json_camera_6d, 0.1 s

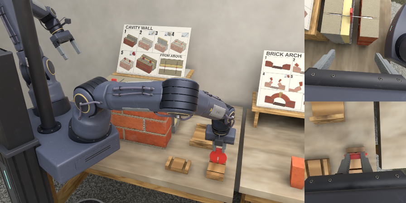R 279 197 1086, 13 71 69, 94 13 -31, 25. L -417 -246 1359, 50 84 22, -34 42 -84, 101. Base. Camera 766, -2 -90 -44
{"right": {"position": [0.279, 0.197, 1.086], "rotation": [0.316, -0.687, 0.655, 0.940, 0.134, -0.313], "gripper": 0.025}, "left": {"position": [-0.417, -0.246, 1.359], "rotation": [0.795, -0.343, -0.500, -0.344, 0.424, -0.838], "gripper": 0.101}, "base": [0.000, 0.000, 0.000]}

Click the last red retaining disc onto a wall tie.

{"right": {"position": [0.277, 0.167, 1.073], "rotation": [0.314, -0.687, 0.655, 0.941, 0.134, -0.311], "gripper": 0.012}, "left": {"position": [-0.418, -0.246, 1.359], "rotation": [0.795, -0.344, -0.500, -0.344, 0.423, -0.838], "gripper": 0.101}, "base": [0.000, 0.000, 0.000]}
